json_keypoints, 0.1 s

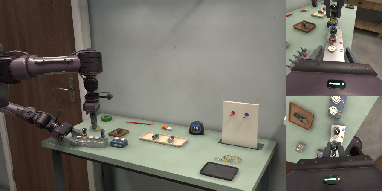R 441 -297 940, 0 0 -100, -89 -46 -1, 20. L 405 -220 863, 26 -86 -44, -96 -28 0, 80. Camera -727 -1313 1489, 82 51 -26, 52 -85 -5
{"right": {"points": [440.0, -297.9, 1060.4, 458.4, -288.1, 940.5, 422.6, -306.7, 940.3]}, "left": {"points": [374.8, -116.2, 915.5, 357.6, -233.8, 863.0, 453.2, -205.6, 863.3]}}

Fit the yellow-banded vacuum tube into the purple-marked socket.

{"right": {"points": [440.0, -297.7, 1062.3, 449.5, -292.9, 942.3, 431.5, -302.3, 942.2]}, "left": {"points": [374.5, -115.1, 918.7, 357.3, -232.6, 866.0, 452.9, -204.5, 866.3]}}
